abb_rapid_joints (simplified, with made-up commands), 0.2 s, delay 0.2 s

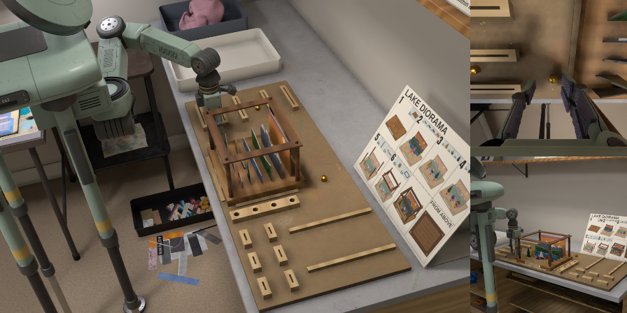R joints -78 106 81 138 73 84 -51, 539 37 69, 0 0 -100, -15 -99 0, 47. Torso joints 617. Base. Camera 117 -1370 1126, 25 73 -63, 92 -39 -9
MoveAbsJ [-78.5,105.6,80.7,137.8,72.7,84.3,-51.4], v10, fine, tool0;
g_MoveTo 46.8;
Set_torso [617.4];
Set_base [0.0,0.0,0.0];

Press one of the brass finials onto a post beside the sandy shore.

MoveAbsJ [-77.5,104.6,85.3,138.7,76.8,82.4,-53.0], v100, fine, tool0;
Set_base [-0.1,-0.1,0.0];
